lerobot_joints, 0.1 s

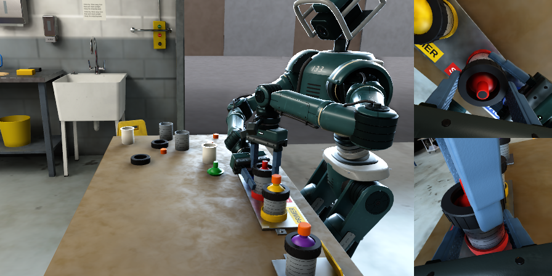R joints 61 1 -91 82 -63 27 -61, 330 265 47, -25 91 -34, 96 27 0, 56. L joints 77 72 -75 133 -92 94 96, 328 269 96, 0 1 -100, 59 -81 0, 68. Torso joints 388. Base. Camera 577 1263 490, -8 -95 -29, -100 8 1
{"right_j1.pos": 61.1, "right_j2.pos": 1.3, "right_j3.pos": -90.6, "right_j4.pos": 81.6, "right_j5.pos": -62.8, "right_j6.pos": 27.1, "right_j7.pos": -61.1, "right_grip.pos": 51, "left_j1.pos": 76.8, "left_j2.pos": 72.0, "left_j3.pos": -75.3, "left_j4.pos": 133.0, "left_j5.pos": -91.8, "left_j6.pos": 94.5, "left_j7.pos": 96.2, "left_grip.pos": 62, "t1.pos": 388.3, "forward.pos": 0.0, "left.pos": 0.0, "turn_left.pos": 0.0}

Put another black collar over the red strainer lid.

{"right_j1.pos": 61.0, "right_j2.pos": 1.3, "right_j3.pos": -90.6, "right_j4.pos": 81.6, "right_j5.pos": -62.8, "right_j6.pos": 27.1, "right_j7.pos": -61.2, "right_grip.pos": 42, "left_j1.pos": 76.0, "left_j2.pos": 72.1, "left_j3.pos": -75.4, "left_j4.pos": 133.0, "left_j5.pos": -92.6, "left_j6.pos": 94.0, "left_j7.pos": 85.1, "left_grip.pos": 53, "t1.pos": 388.3, "forward.pos": 0.0, "left.pos": 0.0, "turn_left.pos": 0.0}
